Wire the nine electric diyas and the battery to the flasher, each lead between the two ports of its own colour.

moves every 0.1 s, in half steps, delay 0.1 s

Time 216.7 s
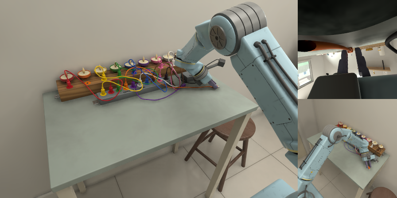C537 R577612425577564501499500600012e550530360

hold
hold
hold
hold
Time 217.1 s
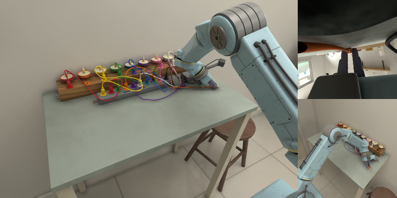C537 R577612425577564501499500600011e550530360

hold
R498486499500502500500
R494468498501502503500
R484448498505504510500
R470436495508508518500
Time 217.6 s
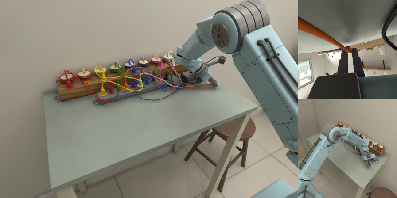C537 R575605424574567500501499600011e551526357

R446428490511512526500
R423424487513514533500
R405430485514516536500
R395442483514516536500
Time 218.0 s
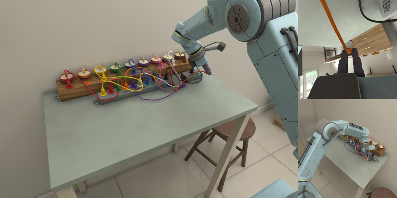C537 R562591422560580501510492599011e554519351

R389452481515516534500
R387458482515516534500
R382464482516516536500
R381468482516516536500
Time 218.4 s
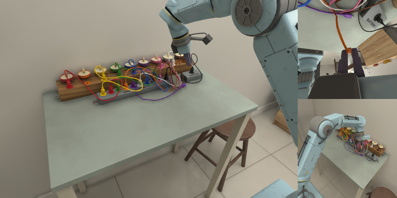C537 R538581418538592505525485596011e554514345

R378474483514516536500
R379478485514514536500
R377484485516514536500
R377486485516516536500
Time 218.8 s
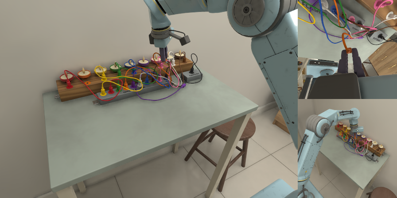C537 R512575415513598512540483590011e551513342

R373492485516516536500
R375496486516516536500
R377500486516516536500
R376504488516516536500
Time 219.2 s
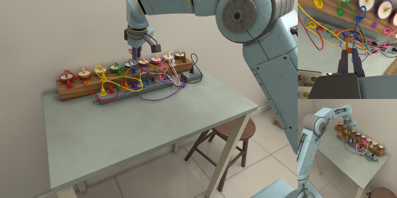C537 R481574411487596525557487581011e543516338

R375512490516514536500
R376518493516514536500
R382528495517514534500
R387540497515514534500
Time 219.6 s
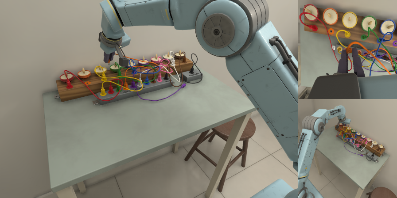C537 R455578408466586538568494573011e533523335

R410546499513512527500
R437546503510510519500
R460542504506504511500
R478536507
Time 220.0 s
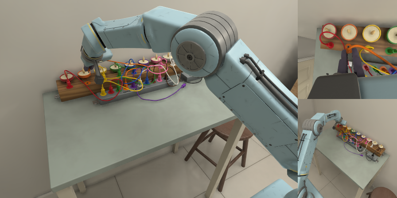C537 R439587408457577546573500568011e524532334

R489526506500500500500
R494520504
hold
hold
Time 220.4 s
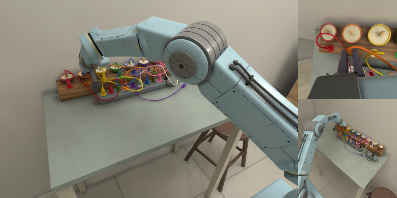C537 R438591409457577546573500568011e522535335

hold
R501512498503500499500
R501522496
R499524497
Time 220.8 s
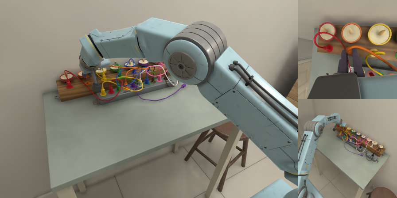C537 R438593409457577547573500568011e522535335

R500520500
R500518500
R500518500
R500520500
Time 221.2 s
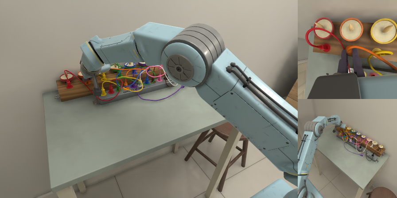C537 R438597409457577547573499568011e521536335

R500526500
R502534501
R502538501
R503536499
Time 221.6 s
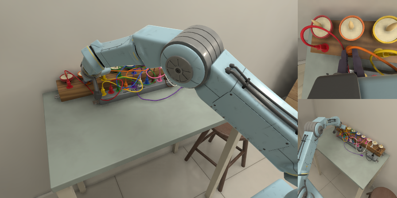C537 R438599409456575548573499568011e521537335

R502532501
R502516501
R502500501
R503496499
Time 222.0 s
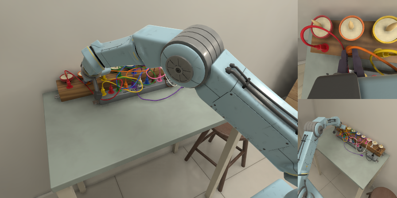C537 R438599409456576548573499568011e521537335

hold
hold
R503496499501500498510
R503496499501500498504
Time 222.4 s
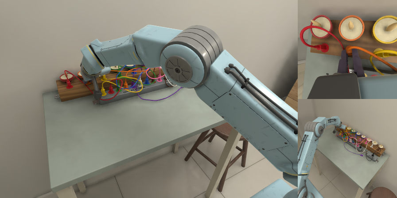C537 R438599409457577548573499568013e521537335

hold
hold
hold
hold
R501496498497500497500
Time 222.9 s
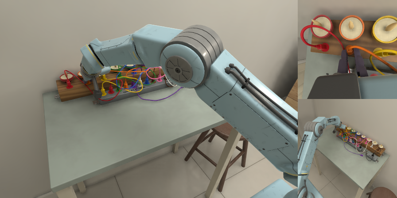C537 R438599409457577548573499568015e521537335

R504492495492500493500
R506484490487500489500
R510476485484500485500
R515466482484500485500
